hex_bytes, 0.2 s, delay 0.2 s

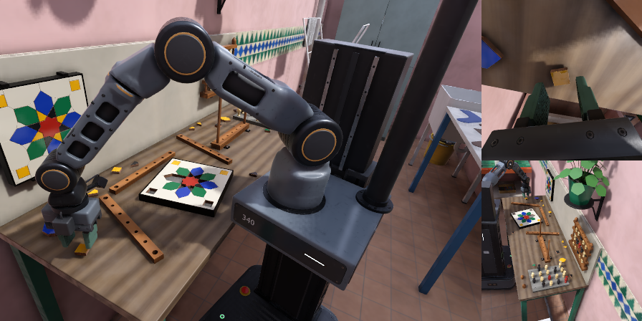R -323 513 469, 0 100 0, 100 0 0, 41. Base. Camera 561, 5 50 87, 100 -10 0

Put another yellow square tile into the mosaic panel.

81A7FD89A800800800915800800800
